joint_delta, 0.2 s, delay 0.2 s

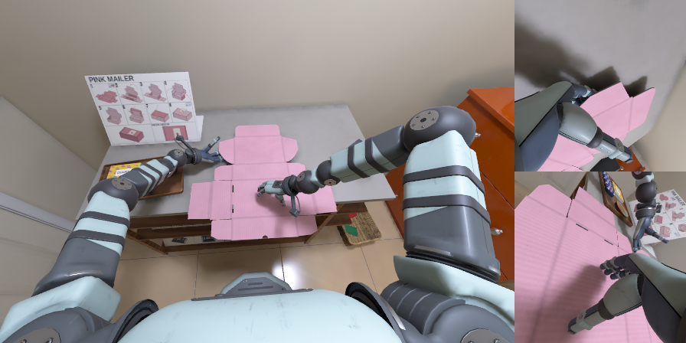R joints 107 26 27 111 -4 11 -79, 437 -80 839, -1 2 -100, 50 87 2, 81, tips 13 -11 103, 18 89 104, 3 90 106, -11 90 102. L joints 73 22 48 41 -24 -28 99, 692 113 867, 55 -82 14, -9 10 99, 81, tips 13 11 103, 18 -89 104, 4 -90 105, -11 -90 102. Torso joints 772. Base. Head -4 56. Camera 127 -5 1493, 56 -4 -83, -7 -100 0

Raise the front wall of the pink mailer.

R439457510365480423497500t500500500i500500500m500500500 L509503490511496504489500t500500500i500500500m500500501 B500500500
